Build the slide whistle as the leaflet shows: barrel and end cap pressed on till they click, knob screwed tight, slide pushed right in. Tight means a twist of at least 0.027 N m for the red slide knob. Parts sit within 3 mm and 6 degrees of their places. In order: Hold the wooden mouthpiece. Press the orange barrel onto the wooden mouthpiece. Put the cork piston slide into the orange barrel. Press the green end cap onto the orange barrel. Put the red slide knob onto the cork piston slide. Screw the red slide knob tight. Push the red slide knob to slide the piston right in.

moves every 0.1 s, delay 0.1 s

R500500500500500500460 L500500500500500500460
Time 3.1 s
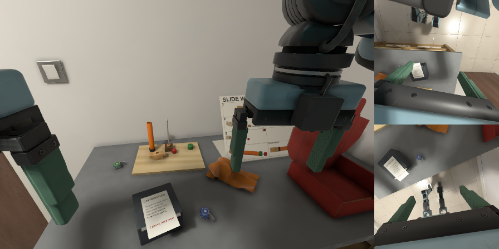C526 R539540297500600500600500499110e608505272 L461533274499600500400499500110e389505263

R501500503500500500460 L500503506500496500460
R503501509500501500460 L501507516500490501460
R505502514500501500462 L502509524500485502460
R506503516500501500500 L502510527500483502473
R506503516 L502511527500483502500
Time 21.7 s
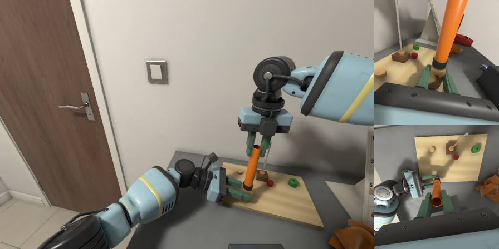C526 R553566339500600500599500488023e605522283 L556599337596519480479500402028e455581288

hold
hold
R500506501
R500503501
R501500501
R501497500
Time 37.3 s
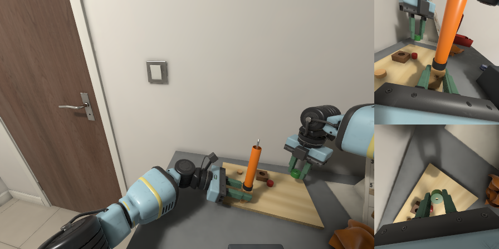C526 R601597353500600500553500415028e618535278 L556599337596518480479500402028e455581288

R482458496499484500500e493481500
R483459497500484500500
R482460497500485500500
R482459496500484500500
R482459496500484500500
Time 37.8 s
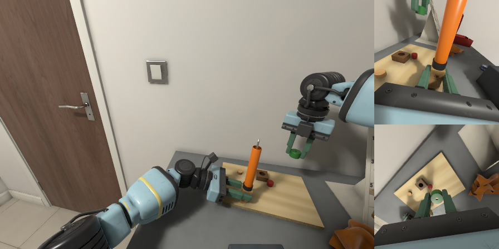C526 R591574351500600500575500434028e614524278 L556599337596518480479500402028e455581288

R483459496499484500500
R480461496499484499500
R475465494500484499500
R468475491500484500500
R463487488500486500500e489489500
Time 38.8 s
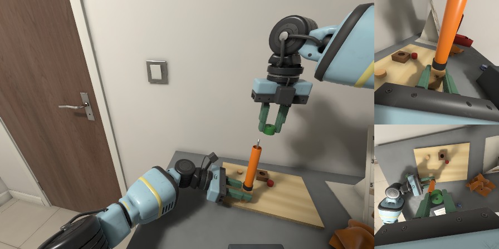C526 R559549342501600500599499483028e601511280 L556599337596518480479500402028e455581288

R493501498
hold
hold
hold
hold
R499504499
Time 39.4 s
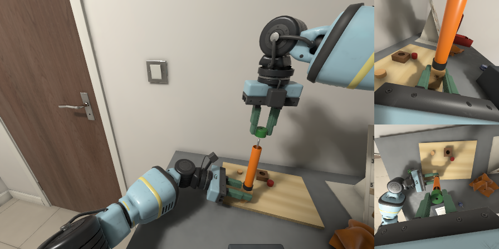C526 R554549340500600500599500488028e600511281 L556599337596518480479500402028e455581288

R498509497
R499511498
R500510499
R500510500
R501511501
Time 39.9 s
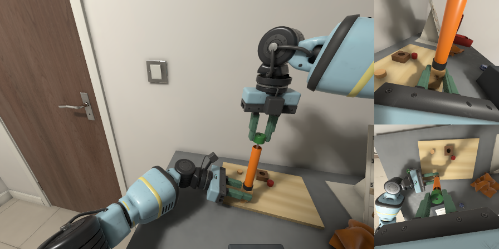C526 R553554339500600500599500488028e601512281 L556599337596518480479500402028e455581288

R501511502
R501511502
R501510502
R501510501
R501511500
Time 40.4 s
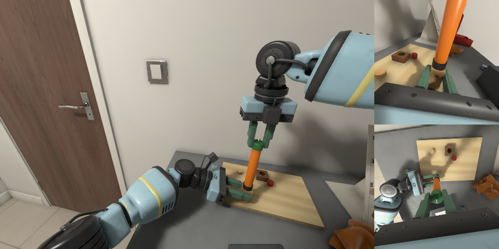C526 R554559340500600500599500488028e602515281 L556599337596518480479500402028e455581288

R500511500
R500509501
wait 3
R501505501
R501502501
R501499501
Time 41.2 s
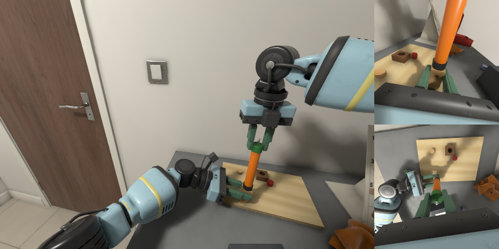C526 R554561340500600500599501488028e603516282 L556599337596519480479500402028e455581288

R500497500
R500496500
hold
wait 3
R500500500
hold
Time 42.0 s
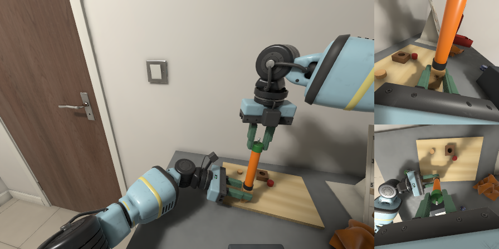C526 R554560339500600500599500488028e603516281 L556598337596518480479500402028e455581288

hold
hold
R500500500
hold
hold
hold
R500500500500500500512
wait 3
R500496500
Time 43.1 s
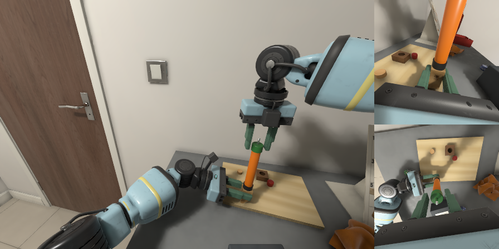C526 R553561339500600500599500488040e603516282 L556599337596518480479500402028e455581288

R502480501
R507467504500499499500
R521474512
R534488520500498500500
R541498525
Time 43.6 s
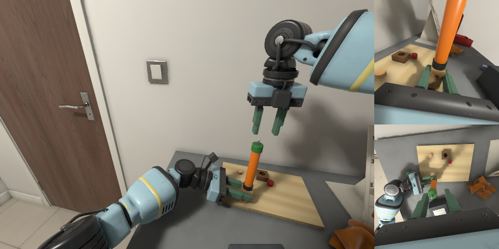C526 R560550343500600500599500489040e601513281 L556599337596518480479500402028e455581288

R539505524500498500500
R533518520500497500500
R526531514500497500500
R517541508500497499500e512516500
R508546503500497499500e514518498
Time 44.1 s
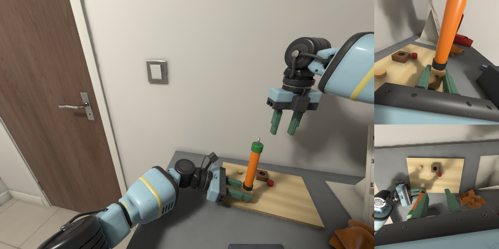C526 R578559353500600500600500494040e603519282 L556599337596518480479500402028e455581288

R503548501500497500500e513519499
R504548501500497500500
R504548500500497500500
R503547500500497500500
R504546500501497500500
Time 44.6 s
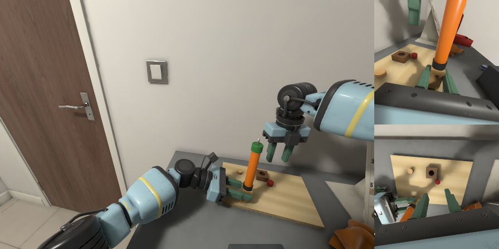C526 R580586353500600499600500500040e610530283 L556599337596519480479500402028e455581288

R504543500
R503534500500498500500
R502523501
R501512501500499500500
hold
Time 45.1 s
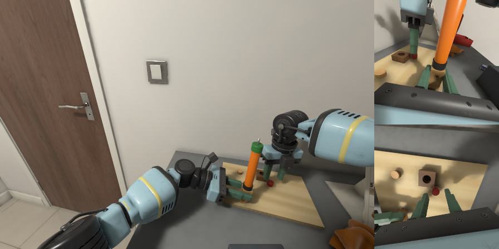C526 R582604353501600500600499504040e612539283 L556599337596518480479500402028e455581288

hold
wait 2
R499506501
R499512502
R499515501
R499513501
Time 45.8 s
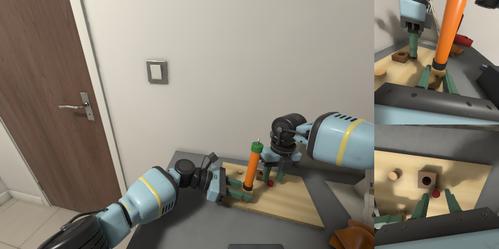C526 R582607353500600500600500504040e611541283 L556599337596518480479500402028e455581288

R500508500
R500503500
hold
hold
hold
R500500501500500500460
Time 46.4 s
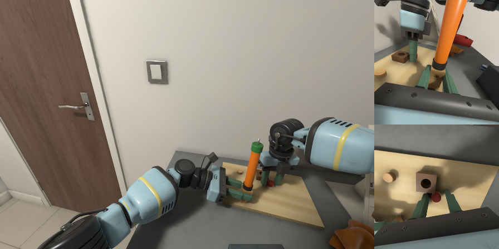C526 R581610353500600500600500504040e611543284 L556599337596518480479500402028e455581288

hold
hold
hold
hold
hold
R500491500
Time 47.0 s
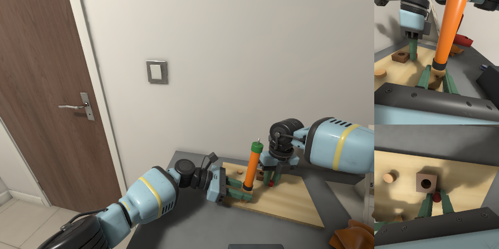C526 R581610353500600500600500504021e611543284 L556599337596518480479500402028e455581288

R500475500e501486498
R500461500e501480497
R498455499500499500500e499479498
R497454500e497477497
R496453500499498500500
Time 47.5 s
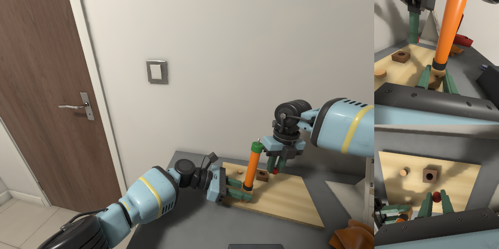C526 R581593353500600501600500505021e611535283 L556599337596518480479500402028e455581288

R497453500
R497453500500499500500
R497453500500499500500
R496454500500498500500
R494454499
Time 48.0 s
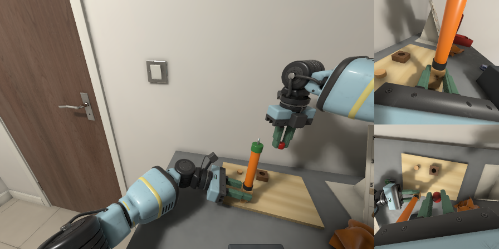C526 R579566353500600500600500507021e607524283 L556599337596518480479500402028e455581288

R491455497500499500500
R483464492500498500500
R472479484
R464492479e499490496
R462500477499499500500e499492496
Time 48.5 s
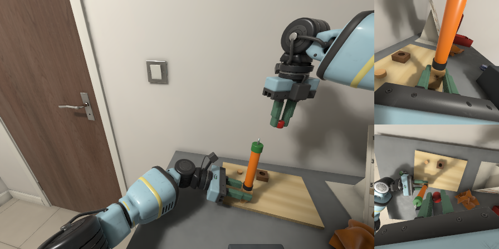C526 R569548348500600500600500510021e601514282 L556599337596518480479500402028e455581288

R465503479
R473504484
R483502490500492500500
R493501496500479500500
R499501500500471501500
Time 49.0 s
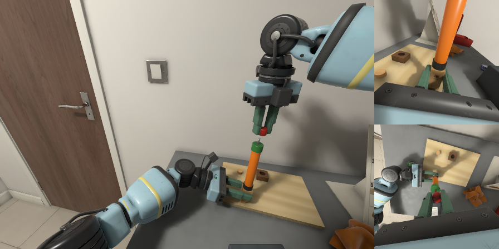C526 R554548339501600500598499520021e600512281 L556599337596518480479500402028e454581288

R501501501500468501500
R500500501500475500500
R500500500500489499500
hold
R500500501500500500500
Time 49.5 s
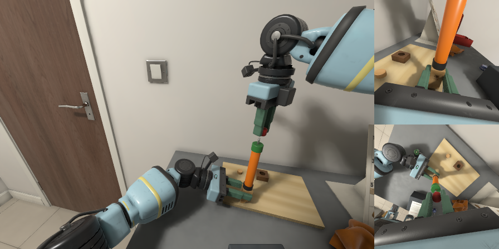C526 R554549339500600500582500557021e600514282 L556599337596518480479500402028e454581288

R500500501
hold
hold
R499504500
R498507500
R498508501
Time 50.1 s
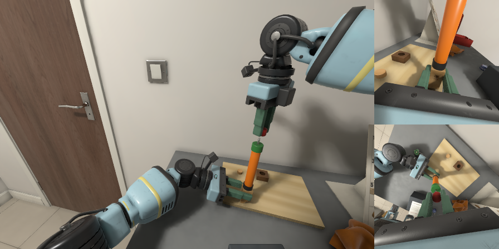C526 R554549340500600500582500557021e600514282 L556599337596518480479500402028e454581288

R499508501
R499509500
R500508500500504500500e502499499
R501508501500523500500
R501507501499543500500
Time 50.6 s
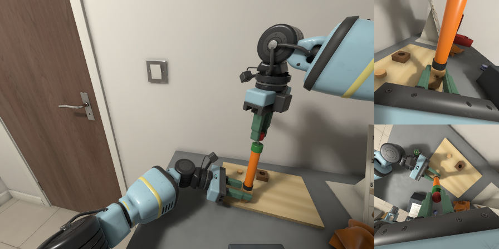C526 R553552340500600501583500555021e601515282 L556599337596519480479500402028e455581288

R500507501499552500500
R500507501500552500500e499494498
R500507501500540500500
R500507501499526500500
R500507501499520500500
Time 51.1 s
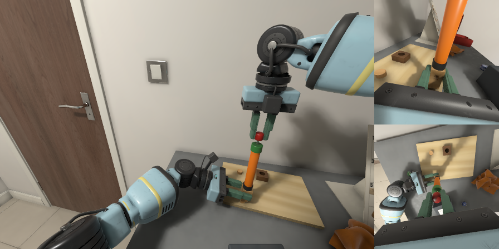C526 R553552340500600501597500475021e601512281 L556599337596519480479500402028e455581288

R500507501500519500500
R500507501500518500500
R501507501500521500500
R500507501500534501500
R500507501499547501500e500496498
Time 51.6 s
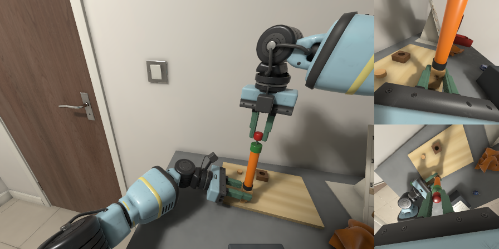C526 R553552340500600501581500441021e600511281 L556599337596518480479500402028e455581288

R500507501499553500500e498493497
R500506502500555500500e499494497
R500506502500555500500e499495497
R500506501500555500500e499494497
R500506501500555500500e498493497
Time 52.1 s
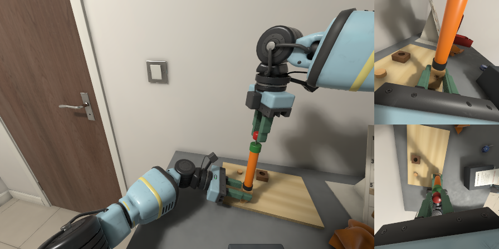C526 R553553340500600500497500400021e599507279 L556599337596518480479500402028e455581288

R500506501500555500500e498493496
R501506502500555500500e497493497
R501506502500552500500
R500506501500540500500
R500506501500526500500
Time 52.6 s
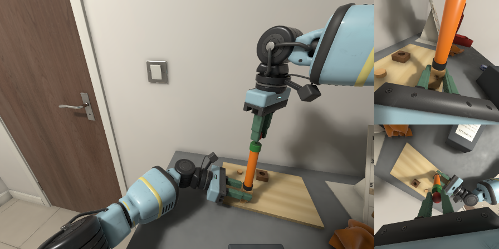C526 R553553340499600500413499450021e597503277 L556599337596518480479500402028e455581288

R500506501500519500500
R500506501499518500500
R500506501499519500500
R500505501500521500500
R501505501500533500500e495493497
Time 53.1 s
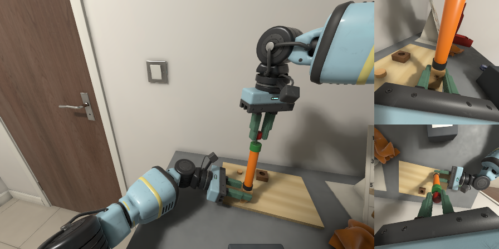C526 R553553340499600500401499490021e597502276 L556599337596519480479500402028e455581288

R501505501499547500500
R500505501499553500500e498498499
R500505501500553500500e500499500
R500505500500552501500e502501501
R500505500500552501500e501501500
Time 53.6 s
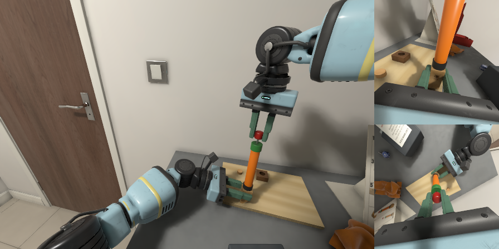C526 R553553340500600501425500567021e595499275 L556599337596519480479500402028e455581288

R500505501500552501500e501502501
R499505501500552501500e500501501
R500505501500553501500
R500505501500554501500
R500505501500545500500
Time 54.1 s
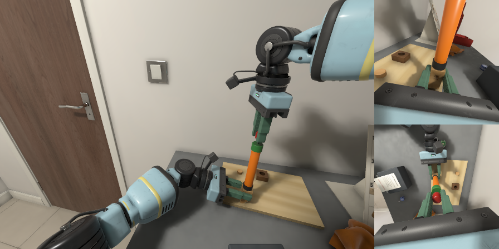C526 R553553340500600500515500599021e594498275 L556599337596519480479500402028e455581288

R500505501500533500500
R500505502500526500500
R500505501500524500500e492492497
R500504501500522500500e483483491
R501502501500513500500e485486492
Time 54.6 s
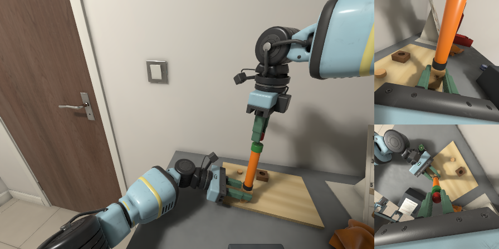C526 R553553340500600500571500570021e591494273 L556599337596519480479500402028e455581288

R501499501500505500500
hold
hold
hold
R500500501500500500510
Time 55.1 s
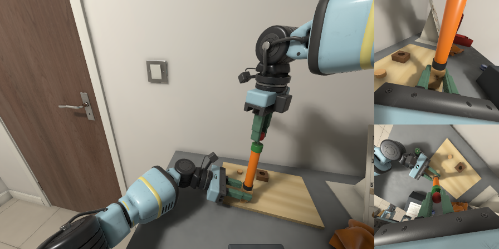C526 R553553340500600500579500561021e587490271 L556599337596519480479500402028e454581288

hold
hold
hold
R500500500500496500500
R500501500500478500500e515513507
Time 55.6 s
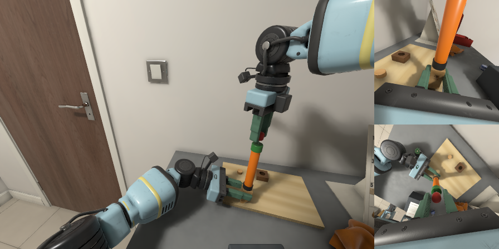C526 R553553340500600500579500562031e587490271 L556599337596519480479500402028e454581288

R500501500500459500500e527528515
R501501501500450500500e527536518
R501500501500449500500e518530514
R500500500500450499500
R500500500500449499500
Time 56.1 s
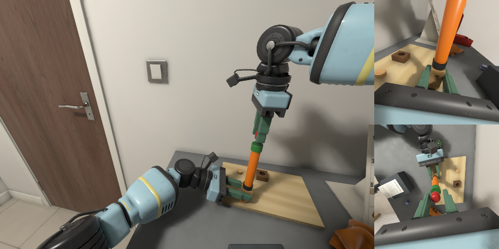C526 R553552340500600500509500600031e597503277 L556599337596519480479500402028e454581288

R500501500500449500500
R500501501500449500500
R500501500500449500500
R500501500500449500500
R500501500500449500500e501503502
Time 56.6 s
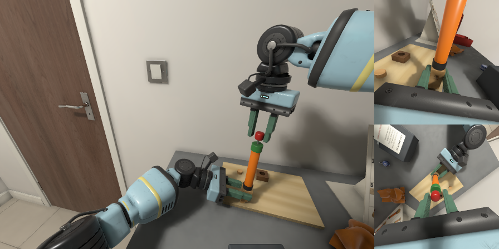C526 R553552340500600500423500564031e600508279 L556599337596519480479500402028e454581288

R500500500500449500500
R500500500500449500500
R500501501500449499500e499503502
R500500501500449499500
R500500500500449500500
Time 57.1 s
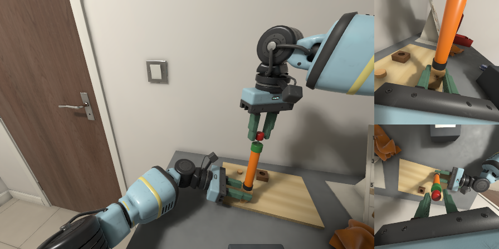C526 R553553340500600500404500471031e600511280 L556599337596519480479500402028e454581288

R501501500499449500500
R500501501500448500500e500504502
R499501501500448500500
R500500500500449500500
R501500500500449500500
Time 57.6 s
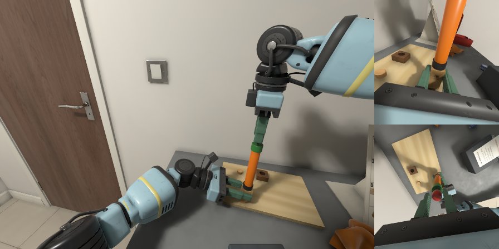C526 R553553340500600500471500404031e601514282 L556599337596518480479500402028e454581288

R500500500500449500500
R500501501500449500500e500504502
R500500501500449500500
R500500500500449499500
R500501500500449499500
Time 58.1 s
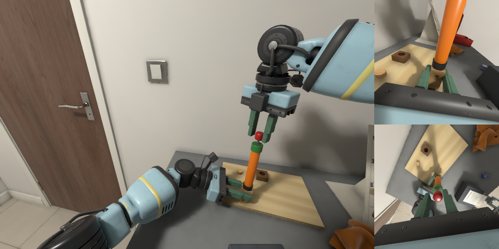C526 R553552340500600500563500422031e601517283 L556599337596518480479500402028e454581288

R500500500499449500500e500504501
R500500501499449500500
R500500501500449500500e500496498
R500501500500449500500
R500500500500449500500e501500499
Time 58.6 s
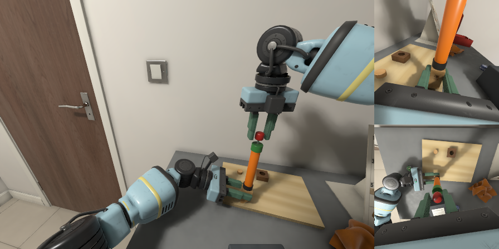C526 R553552340500600500600500509031e601518284 L556599337596518480479500402028e455581288

R500501501500452500500
R500500501500470500500
hold
hold
hold
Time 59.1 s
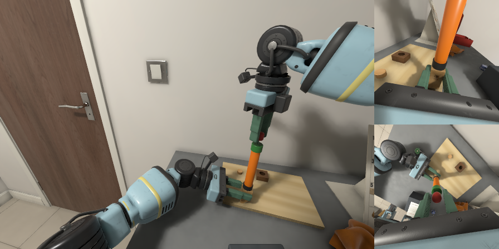C526 R553553340500600500580500560031e601519284 L556599337596518480479500402028e455581288

R500500500500500500469
hold
hold
hold
R501502501
R501505501
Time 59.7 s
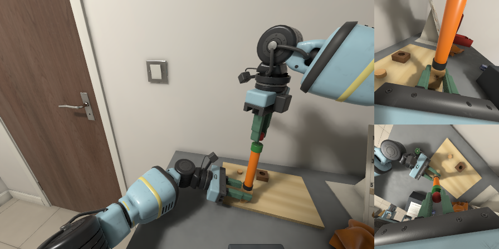C526 R553553340500600500580500560021e601519284 L556599337596518480479500402028e455581288

R500506500500512500500
R500506501500534500500
R500506501500550500500e501496498
R500506501500555500500e500494498
R500506501499555500500e500496498
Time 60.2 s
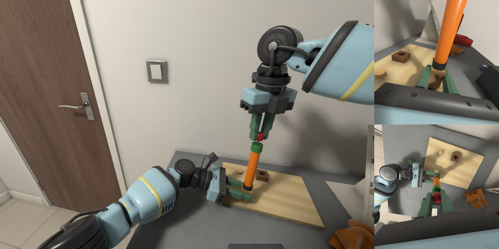C526 R553553340500600501600500510021e601518283 L556599337596519480479500402028e455581288

R500506501499555500500e499496499
R500506501500555500500
R500506501500555501500
R500506501500555501500
R500500501500481500500 L500501501500500500500
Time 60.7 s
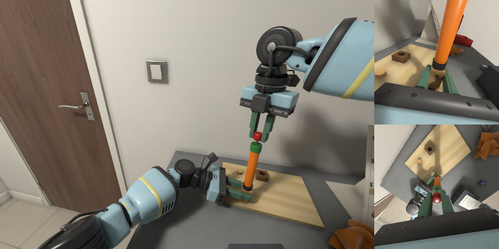C526 R553553340500600500559500419021e601515282 L556599337596518480479500402028e455581288

hold
hold
L500501500
hold
R500502500
R500505499
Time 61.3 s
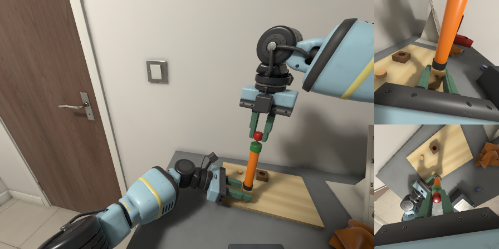C526 R553553340500600500579500438021e601516283 L556599337596518480480500402028e455581288

R500507499500510499500e502499498
R500507500500532500500e500496499
R500507501500548500500e500496498
R500507501500553500500e500496498
R500507500500554500500e500496498
